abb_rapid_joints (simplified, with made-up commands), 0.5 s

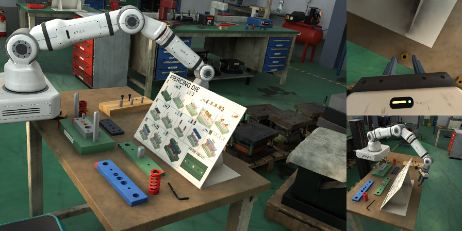R joints 19 66 60 -11 61 -46, 688 -252 49, -17 -11 -98, -55 84 0, 42. Torso joints 608. Base. Camera -186 -1418 652, 51 78 -37, 85 -51 11
MoveAbsJ [18.8,66.1,59.9,-10.6,61.3,-46.3], v10, fine, tool0;
g_MoveTo 41.7;
Set_torso [608.1];
Set_base [0.0,0.0,0.0];

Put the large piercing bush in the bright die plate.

MoveAbsJ [18.9,67.7,59.5,-10.7,60.1,-46.2], v40, fine, tool0;
